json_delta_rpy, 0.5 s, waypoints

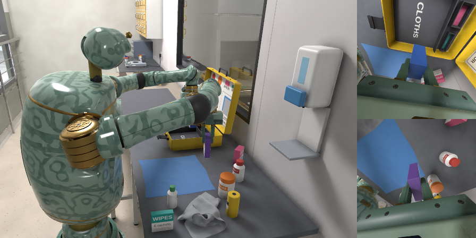R 503 72 179, -1 -14 -99, 98 -21 2, 23. L 503 348 177, 1 -26 -97, 100 4 0, 33. Base. Camera 202 -849 663, 17 91 -38, 98 -18 3

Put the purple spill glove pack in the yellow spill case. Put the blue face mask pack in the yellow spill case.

{"right": {"position": {"x": -2.6, "y": 8.8, "z": 0.3}, "rotation": {"roll": 0.0, "pitch": 0.0, "yaw": -2.5}, "grip": 0.17}, "left": {"position": {"x": -3.5, "y": 3.0, "z": -0.3}, "rotation": {"roll": -0.1, "pitch": 0.1, "yaw": -2.5}, "grip": 0.26}, "base": {"forward": 0.0, "left": 0.6, "turn_left": 0.1}}
